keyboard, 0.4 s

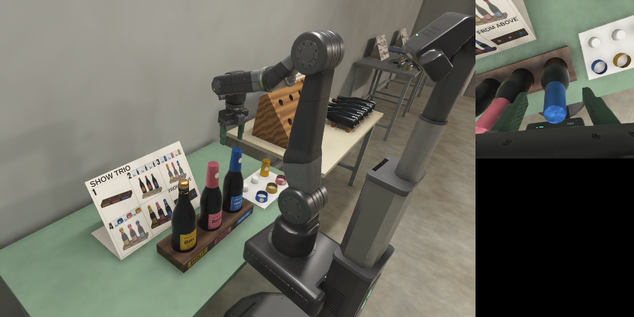R 24 540 1027, 0 100 -1, 76 1 65, 76. Base. Camera 1609, 5 52 85, 100 -9 0

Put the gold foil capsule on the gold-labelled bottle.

> d43 f38 w76 e6
